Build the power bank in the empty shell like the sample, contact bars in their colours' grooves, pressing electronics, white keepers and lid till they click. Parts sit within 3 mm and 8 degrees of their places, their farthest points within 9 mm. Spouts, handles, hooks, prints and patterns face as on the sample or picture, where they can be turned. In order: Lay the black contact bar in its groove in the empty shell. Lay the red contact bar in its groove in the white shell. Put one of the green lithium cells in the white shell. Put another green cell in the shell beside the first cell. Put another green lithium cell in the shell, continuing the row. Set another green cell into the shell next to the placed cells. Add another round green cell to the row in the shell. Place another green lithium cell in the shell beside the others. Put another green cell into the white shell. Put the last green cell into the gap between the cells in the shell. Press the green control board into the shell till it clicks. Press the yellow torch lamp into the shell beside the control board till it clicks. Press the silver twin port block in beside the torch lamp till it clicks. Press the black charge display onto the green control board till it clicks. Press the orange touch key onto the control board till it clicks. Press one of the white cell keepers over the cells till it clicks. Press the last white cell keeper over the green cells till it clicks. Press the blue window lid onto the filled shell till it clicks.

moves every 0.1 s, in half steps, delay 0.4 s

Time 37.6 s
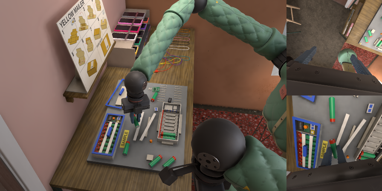C541 R493698426494600498593506535017e565601527 L531639310500600500505500600110e636624252

R585520489485430506500
R560520493488452504500
R534516497494474501500
hold
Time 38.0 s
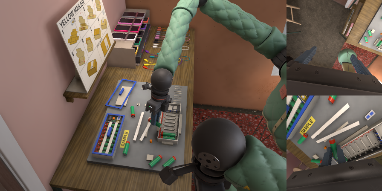C541 R514699423489598483553521582017e569602542 L531639310500600500505500600110e636624252

hold
hold
R502498502
hold
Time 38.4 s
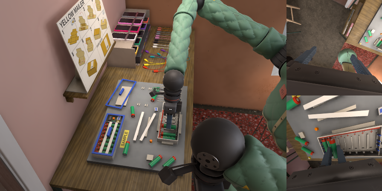C541 R527703421494596472519529594017e569611551 L531639310500600500505500600110e636624252

hold
R500504502
R500514502
R500520502
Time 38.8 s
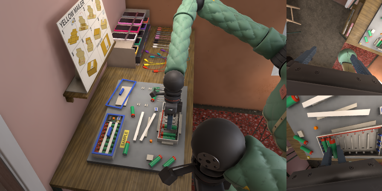C541 R528704421494596472518529594017e568611552 L531639310500600500505500600110e636624252

R500520502
R500514502
R502506502
hold
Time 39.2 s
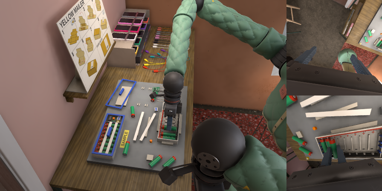C541 R528706421494596472518529594017e568612551 L531639310500600500505500600110e636624252

hold
hold
R502498502498500500504
hold
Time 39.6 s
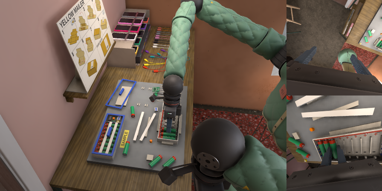C541 R527709421494596472518529594017e567614551 L531639310500600500505500600110e636624252

hold
hold
hold
hold
hold
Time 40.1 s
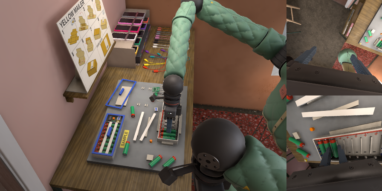C541 R528709421494596471518530594021e567614551 L531639310500600500505500600110e636624252

hold
hold
R502476502e499494492
R501458504500498500500
